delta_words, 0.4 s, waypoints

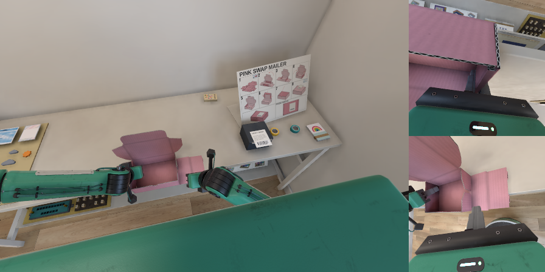R -51 673 270, -48 78 40, 87 38 30, 0. L -314 725 325, -12 81 57, -98 -1 -20, 7. Base. Head -12 55. Camera 1547, 0 82 57, 100 0 0

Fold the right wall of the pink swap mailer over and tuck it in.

R right 50 down 25 near 15 tipaway 12 cw 6 tipright 10 L down 5 away 1 tipaway 1 close 7 B500500500
